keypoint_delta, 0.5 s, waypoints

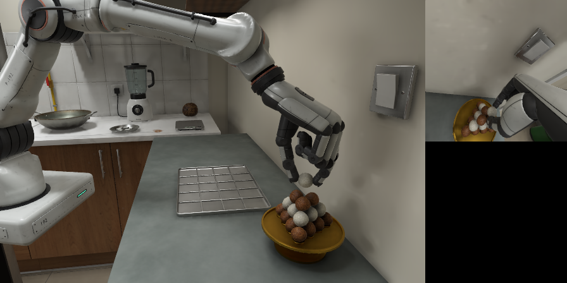R 186 225 504, 0 100 0, 92 0 -40, 12, tips 21 43 177, 22 89 179, 9 63 91, -14 60 81, -31 59 74. Base. Camera 397, 0 29 96, 100 2 0

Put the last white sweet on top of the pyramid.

R499519499512501496491501506t500502500i500498500m500500500r500500500l501499501 B501500500
